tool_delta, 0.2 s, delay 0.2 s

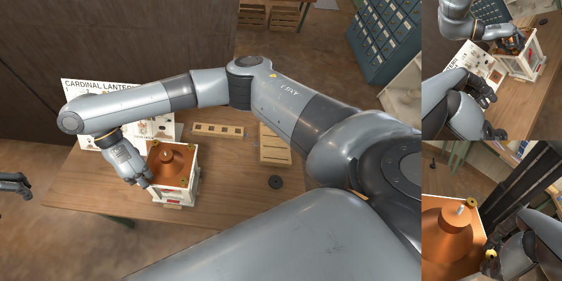R -193 526 221, 0 100 1, 61 0 -79, 16, tips 17 30 124, 25 60 125, 6 64 125, -14 43 57. L -434 427 110, 0 100 -1, -60 -1 -80, 45, tips 17 -16 123, 26 -77 125, 6 -77 125, -13 -40 66. Base. Head -23 57. Camera 1595, 0 84 54, 100 0 0

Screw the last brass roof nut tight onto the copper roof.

R501502502500500500485t501512497i499492497m500495498r500500500 L500500500t500500500i501500500m500500500r500500500
